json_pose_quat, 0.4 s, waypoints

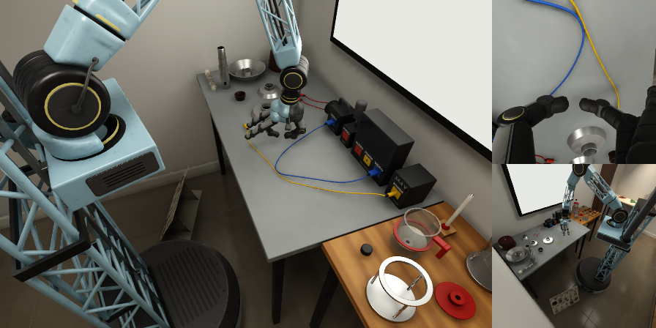R 630 35 862, -3 15 -99, -78 61 11, 17, tips 0 -21 158, 30 125 157, 0 19 160, -30 124 157. Base. Camera 119 -599 1562, 33 61 -72, 84 -54 -6
{"arm": {"position": [0.630, 0.035, 0.862], "rotation": [0.020, -0.433, 0.898, 0.072], "gripper": 0.017, "thumb": [0.000, -0.021, 0.158], "index": [0.030, 0.125, 0.157], "middle": [0.000, 0.019, 0.160], "ring": [-0.030, 0.124, 0.157]}, "base": [0.000, 0.000, 0.000]}

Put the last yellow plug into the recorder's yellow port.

{"arm": {"position": [0.594, 0.196, 0.852], "rotation": [0.023, -0.633, 0.772, 0.046], "index": [0.030, 0.124, 0.157], "ring": [-0.030, 0.125, 0.157]}}
